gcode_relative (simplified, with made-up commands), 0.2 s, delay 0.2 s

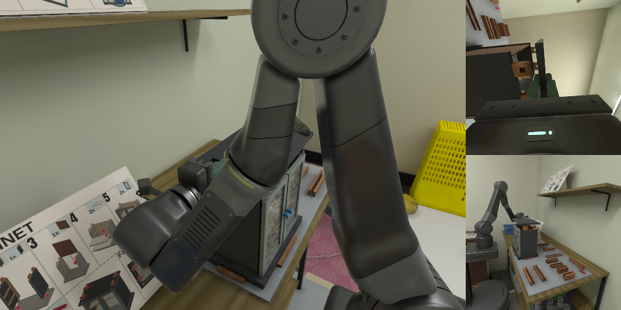R 421 -54 312, 1 -100 0, 0 0 100, 12. Base. Camera 139 363 614, 47 -75 -48, -85 -52 -2

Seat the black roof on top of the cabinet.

G91 G1 X-0.4 Y-0.2 Z0.2 A0.0 B0.0 C0.0 S0.0
